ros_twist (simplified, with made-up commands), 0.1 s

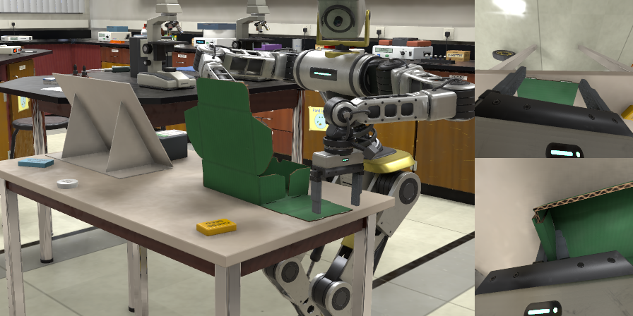R 420 -2 18, 0 0 -100, -8 100 0, 9. L 416 410 37, 0 0 -100, 100 -2 0, 104. Base. Camera 1382 1453 454, -54 -81 -22, -83 55 1

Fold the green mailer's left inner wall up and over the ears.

right_twist: {linear: {x: 0.000, y: 0.000, z: 0.000}, angular: {x: 0.00, y: 0.00, z: 0.00}}
right_gripper: {position: 0.004}
left_twist: {linear: {x: 0.003, y: 0.001, z: -0.007}, angular: {x: 0.00, y: 0.00, z: 0.00}}
left_gripper: {position: 0.104}
cmd_vel: {linear: {x: 0.000, y: 0.000}, angular: {z: 0.00}}
